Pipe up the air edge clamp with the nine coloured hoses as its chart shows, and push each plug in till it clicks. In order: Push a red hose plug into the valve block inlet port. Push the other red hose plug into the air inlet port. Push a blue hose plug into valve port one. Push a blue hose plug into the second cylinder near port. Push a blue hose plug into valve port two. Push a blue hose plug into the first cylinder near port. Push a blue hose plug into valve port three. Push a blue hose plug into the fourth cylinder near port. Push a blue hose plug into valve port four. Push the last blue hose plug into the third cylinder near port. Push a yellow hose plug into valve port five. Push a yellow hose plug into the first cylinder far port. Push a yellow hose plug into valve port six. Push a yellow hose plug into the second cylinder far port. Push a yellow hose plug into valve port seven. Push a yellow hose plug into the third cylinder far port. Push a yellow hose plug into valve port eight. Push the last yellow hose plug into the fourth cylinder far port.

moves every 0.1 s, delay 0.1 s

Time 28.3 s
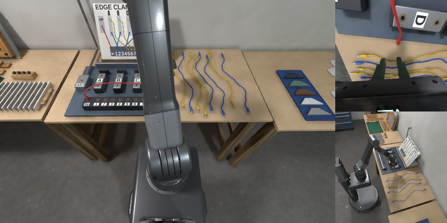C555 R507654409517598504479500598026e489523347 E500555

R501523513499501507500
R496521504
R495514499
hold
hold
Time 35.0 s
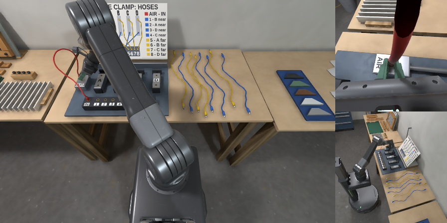C555 R374657416429569487481500598012e448553361 E500555

hold
R501504499
R501507499
R501508499
R501508499
R501510499
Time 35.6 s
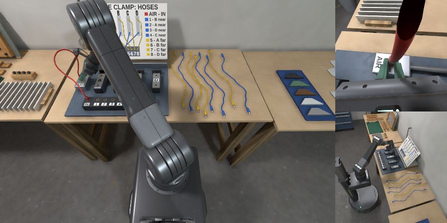C555 R373658416429569487481499598012e447554362 E500555

R501510499
hold
hold
R501502499
R501498498
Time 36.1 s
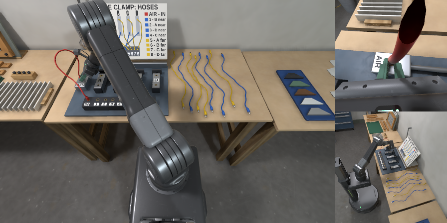C555 R373659416429569486481499598012e447555362 E500555

R501497498
hold
hold
R501498499500500500514
hold
R501499499
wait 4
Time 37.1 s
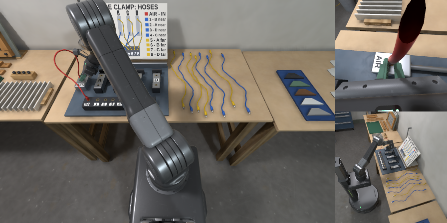C555 R374659416430570487481500598012e447554361 E500555

hold
hold
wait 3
R502498499
hold
hold
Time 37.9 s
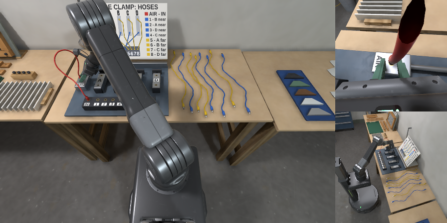C555 R374659416430570487481500598026e447554362 E500555

hold
R510490501
R520480503
R528468504498502498500
R530464505496504496500
R527466509494507493500
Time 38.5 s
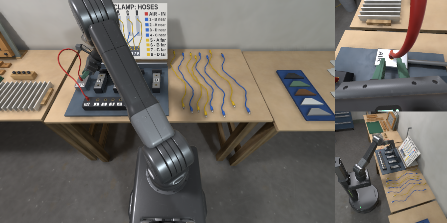C555 R384647418431571487484503599026e455545359 E500555

R522474513492509489500
R514483515491510487500
R510489515491511487500
R509493513491511488500
R512494510491511488500
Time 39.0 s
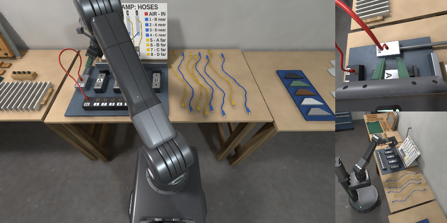C555 R391639425444582487503518598026e456544358 E500555

R518496505491511488500
R524497500492511488500
R532497495492511488500
R538497490491510487500
R544498485491510487500
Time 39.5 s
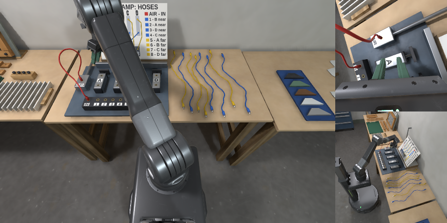C555 R404637426460590483528530591026e458542358 E500555

R548498481491511488500
R551498478491511488500
R552499477491510488500
R552500475492509489500
R552500475492509490500
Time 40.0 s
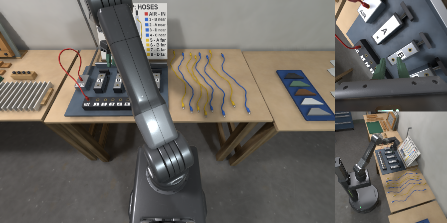C555 R432637415478594473555535576026e467534353 E500555

R552501475492509490500
R553502476492508489500
R553503476492508489500
R552503476492509489500
R552505476492509489500
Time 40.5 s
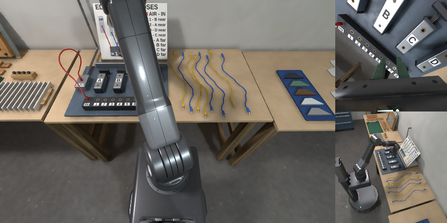C555 R457638403489592463571533562026e476528351 E500555

R552506477492509489500
R552507477492509489500
R552507478492509489500
R552508478492509489500
R552510479492509490500
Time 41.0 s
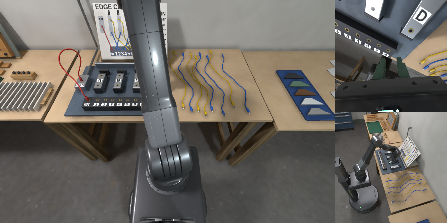C555 R485642392499587451586525544026e486528353 E500555

R551511479492509490500
R551511479492509489500
R551512479492509489500
R550513480493508489500
R549515480493508490500
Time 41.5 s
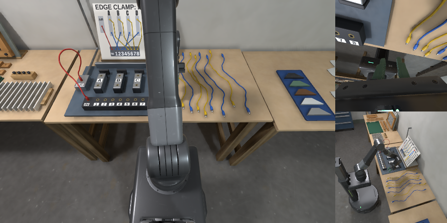C555 R515649380506578437597511523026e497532359 E500555

R546517481493508490500
R537522485494507492500
R526526489496504494500
R514525494498502497500
R504520497
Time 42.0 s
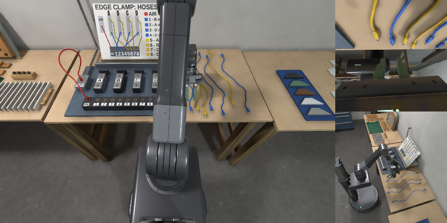C555 R532660373508571430599501512026e507542368 E500555

R500511499
R499504500
hold
hold
hold
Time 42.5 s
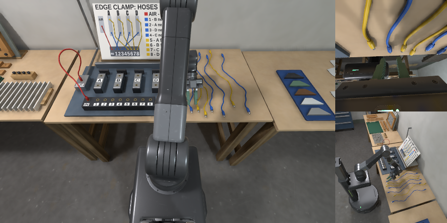C555 R532664374508571430599500512026e507544370 E500555

hold
R499499499
R498500499
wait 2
R500499499
hold
R500504497
R500514495500499499500
R500519495
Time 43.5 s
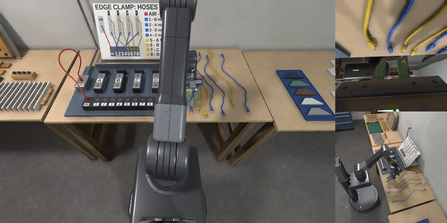C555 R531666373509571430599500512026e506545372 E500555

R500518497
R500512498
R500506499
R500502499
hold
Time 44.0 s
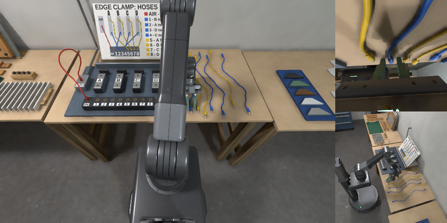C555 R531672372509570430599500513026e507549375 E500555

hold
R499499499500500500474
hold
hold
hold
hold
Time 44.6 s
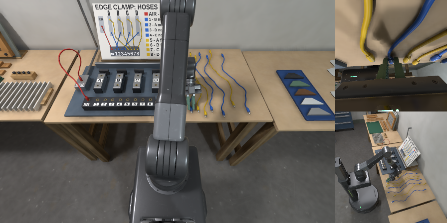C555 R531672372509570430599500513012e506549375 E500555

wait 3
R500487499
R501472499
R503458499502499502500
R506451500504497504500
R508448500506496504500
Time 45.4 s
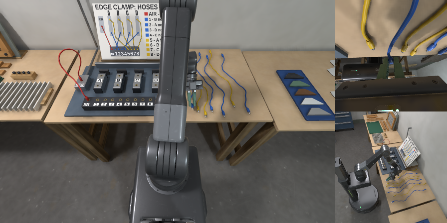C555 R533656372509573432599502515012e507537364 E500555

R509447500506496505500
R510447500506496505500
R511447500507495505500
R511447500507495506500
R511447500507495506500
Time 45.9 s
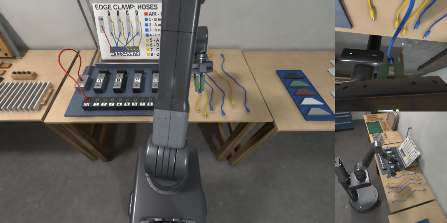C555 R538628373506582443597509524012e508520341 E500555

R511448500507495506500
R511448500507495506500
R511447499507495506500
R511447499507495506500
R510447500508495506500
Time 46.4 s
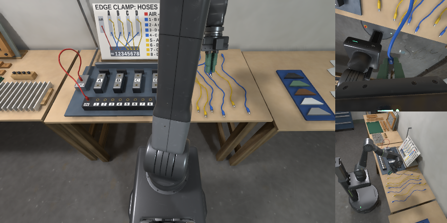C555 R544603373502589454593516533012e508511322 E500555

R507447500509494507500
R502448500511493509500
R496451500512492510500
R489458500512491510500
R481468500513491510500
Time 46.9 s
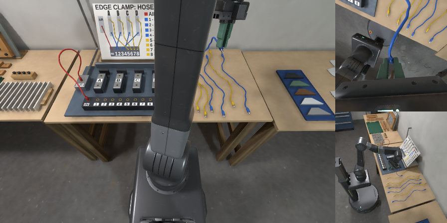C555 R545575374492596471585522549012e506507308 E500555

R473480500513492511500
R466490501513492511500
R458503501513491511500
R452512501513491510500
R450520501512493510500
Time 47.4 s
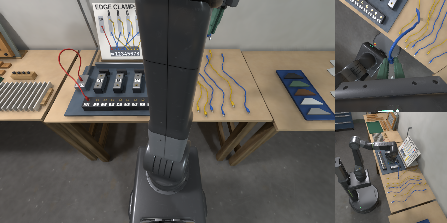C555 R525571374475597494569523569012e501505294 E500555

R451525501511494509500
R452529500510494508500
R453531500509494508500
R453532501509495507500
R454531501509495507500
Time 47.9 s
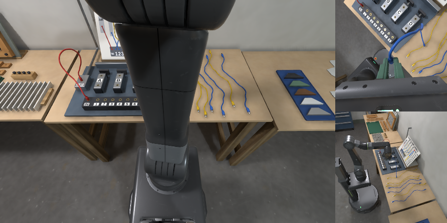C555 R502584375462592505558519579012e499505285 E500555

R454531501508495507500
R454531501508495506500
R453531501508495506500
R453531501507495506500
R453531501507496506500
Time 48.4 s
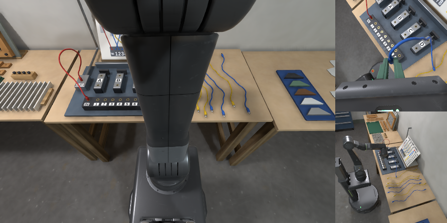C555 R474602375450585515547513587012e500505286 E500555

R453531502507496506500
R453530501507496506500
R453529502506496505500
R453528502506496505500
R453528502506496505500
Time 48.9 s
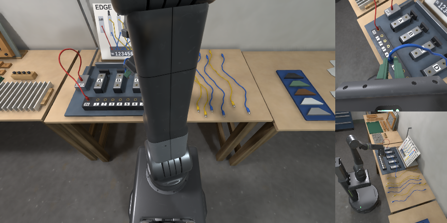C555 R452616376441579520540507591012e496506299 E500555

R452528502505497504500
R452527502504498503500
R452527502503498503500
R452527502503498503500
R454530503503498503500
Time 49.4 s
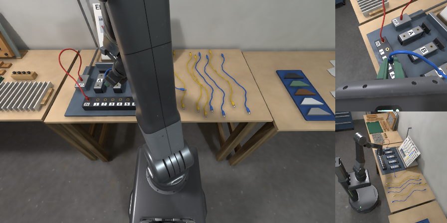C555 R426631377435573523536502593012e482510317 E500555

R458532503503498503500
R468534504503498502500
R478534504
R488530503
R495523502
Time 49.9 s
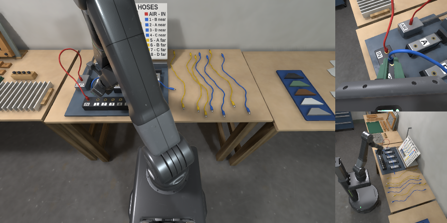C555 R408650379433570524533499594012e468521335 E500555

R499512501
hold
hold
hold
hold
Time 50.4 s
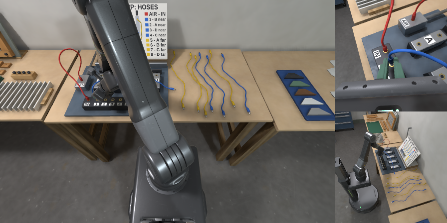C555 R407653380432570524533500594012e466523338 E500555

R502500499
hold
R502499499
hold
hold
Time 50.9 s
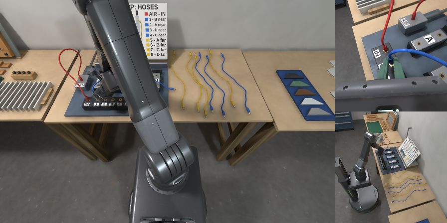C555 R407653379433570524533500594012e466523338 E500555

hold
hold
R501504500
R500508500
R500509500
R501508500
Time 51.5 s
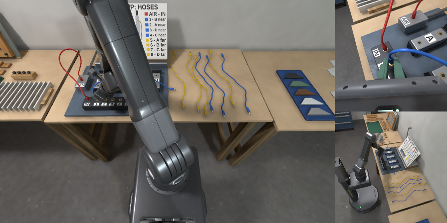C555 R407656380433570524533500594012e465525340 E500555

R501505499
R502502499
R502501499500500500500
hold
hold
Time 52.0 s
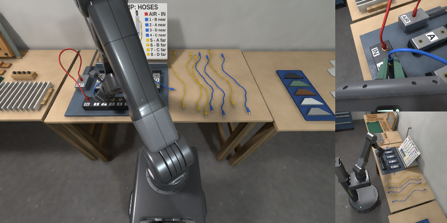C555 R407657380432569524533500594012e465526342 E500555

R501504499
R501507499
R501508499
R501509499
R501510499
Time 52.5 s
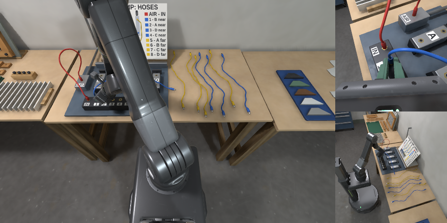C555 R407659380431569524533500594012e464528345 E500555

R501509499
hold
hold
R501503499
R501499499
